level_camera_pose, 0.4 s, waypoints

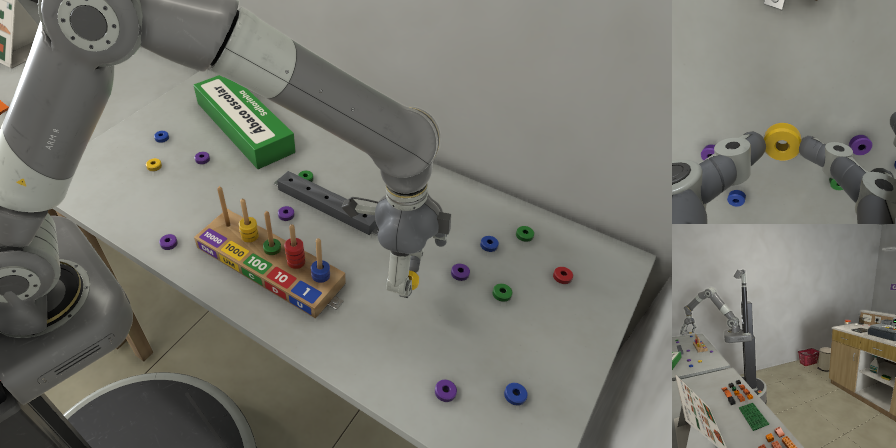R 109 750 581, 9 100 -3, 36 0 93, 28, tips 0 -29 175, 30 99 175, 0 23 177, -30 95 176. Base. Camera 880, -1 73 68, 100 2 0
R527688395509600497536500593028t500500500i500500500m500500500r500500500 B500500500

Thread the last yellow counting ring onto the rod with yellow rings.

R507680407508600497542500591014t500517495m500475491
